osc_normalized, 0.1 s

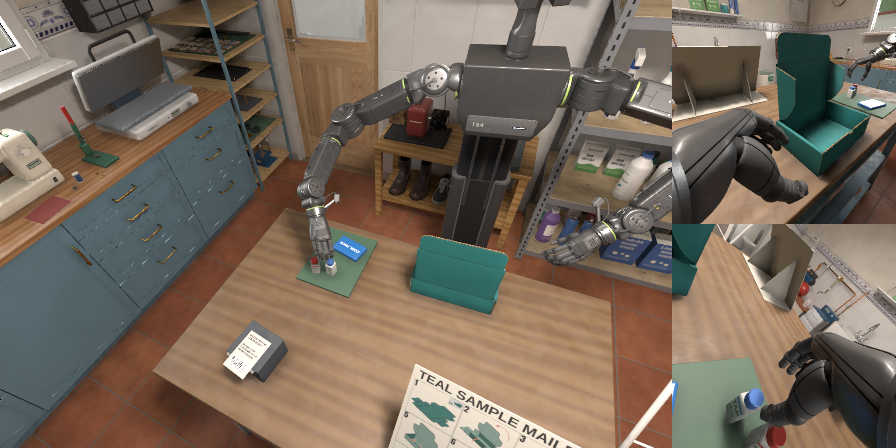R 534 -444 973, 15 9 -98, 84 52 17, 48, tips 12 9 105, 18 69 105, 3 70 105, -10 70 102, -23 72 92. L 381 195 1004, -19 -65 -74, -91 40 -12, 48, tips 13 -9 104, 18 -70 106, 3 -70 105, -10 -70 102, -23 -72 92. Base. Camera 1181 -107 1832, -64 -29 -71, -33 94 -9

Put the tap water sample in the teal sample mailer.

[0.002, 0.016, -0.098, 0.000, 0.000, 0.000, -0.16, 0.006, 0.006, 0.000, -0.006, -0.007, 0.000, 0.000, 0.000, 0.000, 0.000, -0.009, 0.000, 0.000, -0.008, -0.001, 0.000, 0.000, 0.000, 0.000, 0.000, 0.000, -0.20, 0.000, 0.000, 0.000, 0.000, 0.000, 0.000, 0.000, 0.000, 0.000, 0.000, 0.000, 0.000, 0.000, 0.000, 0.000, 0.000, 0.000, 0.000]
